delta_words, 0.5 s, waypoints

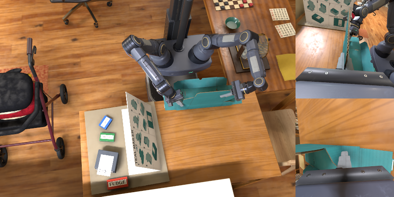R 254 1695 696, 58 79 -20, -81 55 -18, 0. L 473 1522 687, -82 57 -5, -12 -8 99, 3. Base. Camera 2575, 2 92 40, 100 -2 0

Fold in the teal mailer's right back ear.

R right 77 up 2 away 3 tipnear 9 cw 6 tipleft 26 L down 11 near 2 tipaway 1 ccw 1 close 3 B500500500
